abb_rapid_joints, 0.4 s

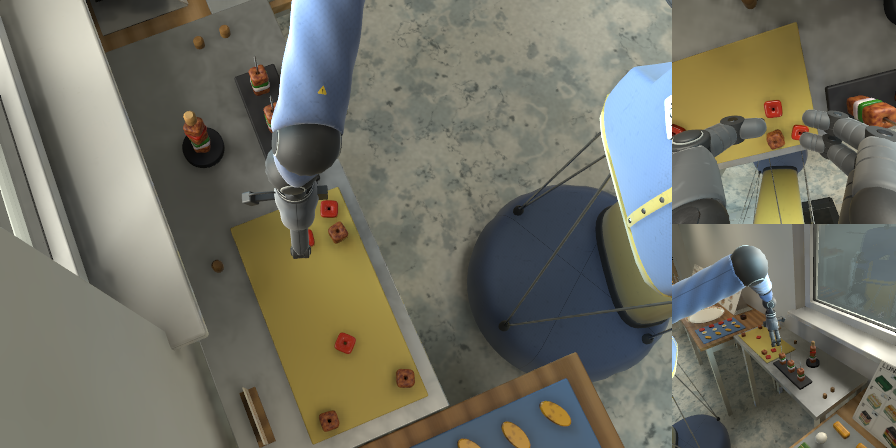R joints 115 21 -123 108 -61 15 -91, 720 -57 87, 0 -1 -100, -9 -100 1, 41, tips 0 -33 159, 15 31 160, -15 31 160. Torso joints 623. Base. Camera 717 325 1342, -4 -28 -96, -99 15 0
MoveAbsJ [115.0,21.2,-123.1,108.3,-61.5,14.7,-90.7], vmax, fine, tool0;
g_MoveTo 40.7;
Set_thumb [0.0,-32.5,158.7];
Set_index [15.2,30.6,160.3];
Set_middle [-15.2,30.8,160.1];
Set_torso [623.0];
Set_base [0.0,0.0,0.0];

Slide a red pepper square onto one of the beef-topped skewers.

MoveAbsJ [112.5,19.0,-124.1,107.3,-59.1,12.3,-99.5], vmax, fine, tool0;
g_MoveTo 40.8;
Set_thumb [0.0,-32.9,158.7];
Set_index [15.2,30.9,160.2];
Set_middle [-15.2,30.8,160.0];
Set_base [-0.2,0.0,0.0];
